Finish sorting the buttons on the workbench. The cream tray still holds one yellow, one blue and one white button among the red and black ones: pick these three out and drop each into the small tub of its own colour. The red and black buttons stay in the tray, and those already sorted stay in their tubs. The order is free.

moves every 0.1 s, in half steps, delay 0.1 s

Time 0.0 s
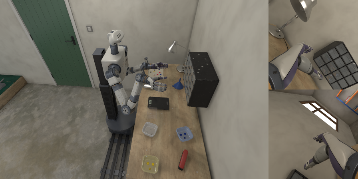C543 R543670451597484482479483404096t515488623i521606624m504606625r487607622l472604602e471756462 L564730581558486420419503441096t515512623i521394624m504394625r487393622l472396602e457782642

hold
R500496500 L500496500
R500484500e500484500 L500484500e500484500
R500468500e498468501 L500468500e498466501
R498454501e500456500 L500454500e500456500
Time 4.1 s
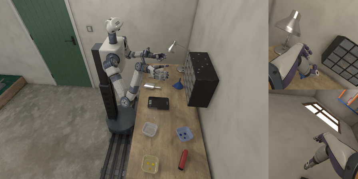C543 R544644451597484482479483404096t515488623i521606624m504606625r487607622l472604602e471730462 L567718595554531421416518449025t516481607i516424608m506457574r490460565l479461559e467741675

L509532538535504510500t501497499i501505500m500500501r500500501l500500501e524444557
L508532536535504510500e523446551
L510532535534502509500e523448542
L508534536535502510500t500501500
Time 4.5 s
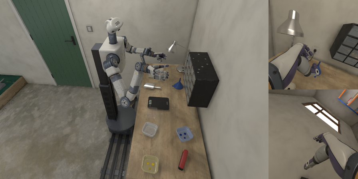C543 R544644451597484482479483404096t515488623i521606624m504606625r487607622l472604602e471730462 L569727605549556433413525458019t517477606i517430608m506457574r490460566l478461560e473727689

L502534538537502510500t499500500i500503499m500500499r500500499l501500499
L491536539537502510500t500499500i499500500m501500500r499500500l501500500
L478540539534504509500m500500501
L465544540534504509500i500498500m500500501
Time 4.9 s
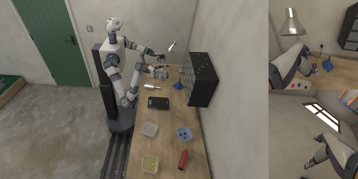C543 R544644451597484482479483404096t515488623i521606624m504606625r487607622l472604602e471730462 L567735614543575449410529467018t517476606i517431608m507457574r490460566l479461560e474717696

L456546540535502510500
L454548541535502510500r501500500
L454548541535504510500
R500500500 L454548541535502510500
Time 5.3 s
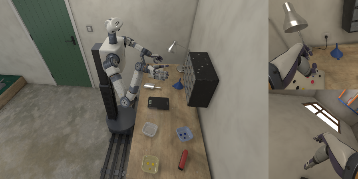C543 R544644451597484482479483404096t515488623i521606624m504606625r487607622l472604602e471730462 L557746623536588470407529476018t517476606i517430607m506457575r490460566l479461560e471709702

L454548541534502509500e491466516
L453548539533502510500
L458544536530502509500
L465536528524502507500
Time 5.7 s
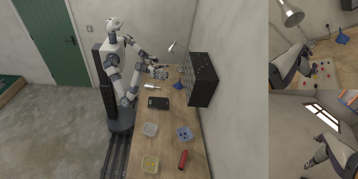C543 R543644451597484482479483404096t515488623i521606624m504606625r487607622l472604602e471730462 L547756633529595492405528485018t517476606i517430607m506457575r490460566l479461560e468703705

L473528521521502505500
L482520517515502503500
L490512510509502504500
L496506505504500503500
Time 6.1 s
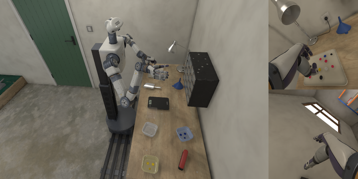C543 R543644451597484482479483404096t515488623i521606624m504606625r487607622l472604602e471730462 L542761636527596502404527489018t517476606i517430607m506457575r490460566l479461560e467702705

hold
hold
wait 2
L503508501499500503500
L505520502499500507500
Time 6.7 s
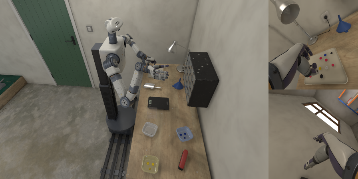C543 R543644451597484482479483404096t515488623i521606624m504606625r487607622l472604602e471730462 L542761637526597503404526489018t517476606i517430607m506457575r490460566l479461560e467702705

L508532502499500512500
L509542504499500514500
L513554507497500520500
L515560506498500522500
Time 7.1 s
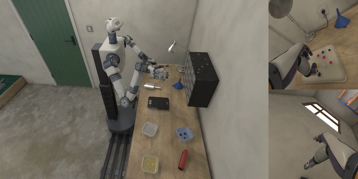C543 R544644451597484482479483404096t515488623i521606624m504606625r487607622l472604602e471730462 L544769637517599502402517489018t517476606i517430607m506457575r490460566l479461560e468706704

L514556504497500520500
L512548505498500517500
L509534504499500512500
L505524502499500507500
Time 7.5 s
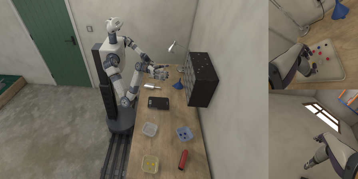C543 R544644451597484482479483404096t515488623i521606624m504606625r487607622l472604602e471730462 L546781639502600500401502489018t517476606i517430607m506457575r490460566l479461560e471712700

L503512501500500504500
hold
hold
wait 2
L501512502
